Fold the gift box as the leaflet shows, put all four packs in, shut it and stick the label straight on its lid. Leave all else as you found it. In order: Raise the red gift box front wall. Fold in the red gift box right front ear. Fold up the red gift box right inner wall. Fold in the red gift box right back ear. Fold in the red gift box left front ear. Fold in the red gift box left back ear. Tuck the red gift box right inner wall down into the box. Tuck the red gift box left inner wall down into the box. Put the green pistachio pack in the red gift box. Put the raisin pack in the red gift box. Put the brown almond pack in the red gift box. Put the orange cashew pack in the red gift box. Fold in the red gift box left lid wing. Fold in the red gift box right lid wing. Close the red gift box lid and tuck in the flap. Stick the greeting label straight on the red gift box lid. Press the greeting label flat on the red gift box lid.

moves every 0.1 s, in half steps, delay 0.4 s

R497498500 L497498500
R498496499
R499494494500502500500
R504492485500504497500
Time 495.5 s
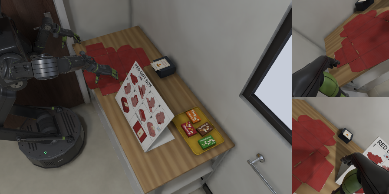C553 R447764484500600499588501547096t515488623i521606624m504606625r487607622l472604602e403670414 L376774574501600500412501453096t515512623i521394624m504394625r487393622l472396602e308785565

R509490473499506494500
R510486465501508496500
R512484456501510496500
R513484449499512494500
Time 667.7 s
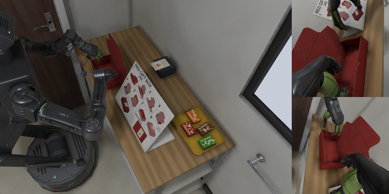C553 R451765476501600506515494599085t514497625i521597625m504597625r488597621l472597606e447722374 L424766529507596527404500527048t515485625i521422625m504422625r487422621l473419609e345766550

R511492455527544486500t500502500m500495500r500495500 L473478476465536508500
R513494459527544486500t500505500i500496500m500498500l500498501 L483486486478522505500
R514494460524546486500t500502500i500499500m500497500
R514494460524546486500
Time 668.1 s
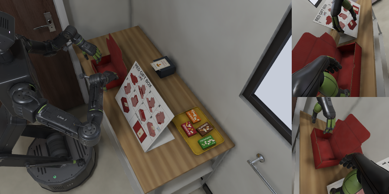C553 R453764470510598516537481591071t515505624i521590625m504592625r488592621l473592608e443724364 L420764524507600507411503546065t515493625i521413625m504413625r487412621l473413609e343766552

R512492463524542486500 L498500499500500500500
R506494477516528493500
L498498499
hold
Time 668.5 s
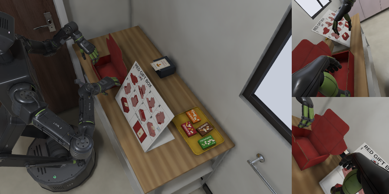C553 R457763461528592528561460568065t515507624i521587625m504588625r488588621l473590609e436731355 L418762522505600497416506554066t515494625i521413625m504413625r487412621l473413609e343765552

hold
hold
Re494514501
R497496500e486536502
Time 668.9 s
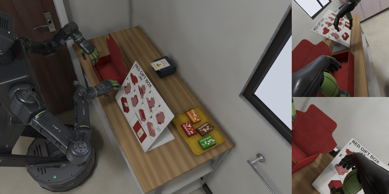C553 R458762458535589530568454557065t515506624i521587625m504587625r488588621l473590609e434734353 L418762522505600497416506554066t515494625i521413625m504413625r487412621l473413609e343765552

Re479550504
R500498500501500498500e475556506
Re472558509
Re470560512
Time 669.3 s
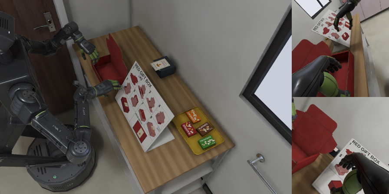C553 R458762458535589530567454557065t515506624i521587625m504587625r488588621l473590609e432737354 L418762522505600497416506554066t515494625i521413625m504413625r487412621l473413609e343765552

R497496500e468560518
Re466562524
Re462566528
R499498502e457566534
